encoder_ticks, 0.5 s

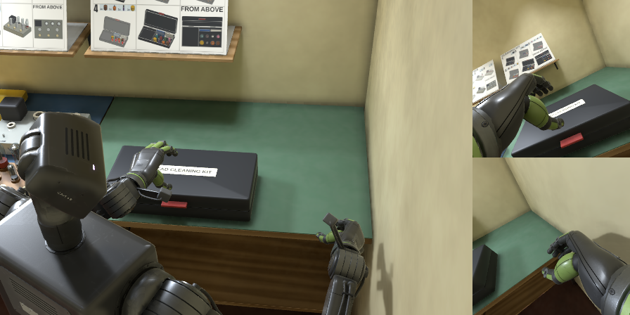R joints 17 41 -10 100 58 -45 52, 567 -243 906, 30 76 -57, 93 -36 1, 32, tips 15 23 124, 21 71 125, 4 71 125, -13 71 121, -28 73 109. L joints 32 24 -50 144 -32 -107 61, 439 143 1024, 66 6 -74, -69 -34 -64, 69, tips 15 -5 124, 21 -89 126, 4 -89 125, -13 -90 122, -27 -91 108. Torso joints 400. Base. Camera -350 -648 1953, 62 46 -63, 57 -82 -4
2240,2510,1929,3190,2704,1531,2645,32,15,23,124,21,71,125,4,71,125,-13,71,121,-28,73,109,2407,2326,1476,3686,1687,829,2741,69,15,-5,124,21,-89,126,4,-89,125,-13,-90,122,-27,-91,108,400,0,0,2048

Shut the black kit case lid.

done
